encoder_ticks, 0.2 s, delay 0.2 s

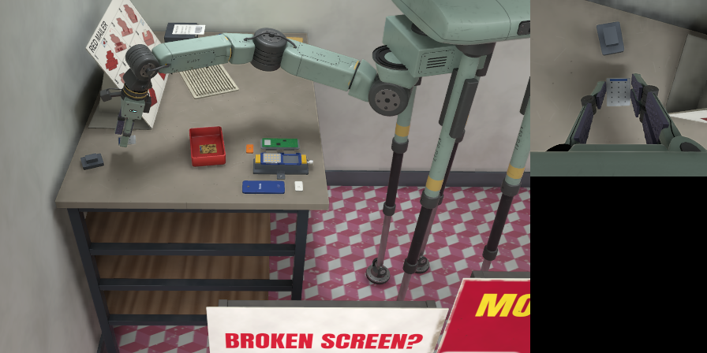R joints 35 102 -91 53 -91 81 21, 961 -119 77, 31 -10 -95, -7 -99 9, 40. Torso joints 570. Base. Camera 931 1243 1034, -21 -74 -64, -97 26 1
2445,3208,1016,2647,1008,2973,2292,40,570,0,0,2048

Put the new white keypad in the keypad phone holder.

2446,3207,1015,2649,1008,2973,2293,39,570,-104,57,2015
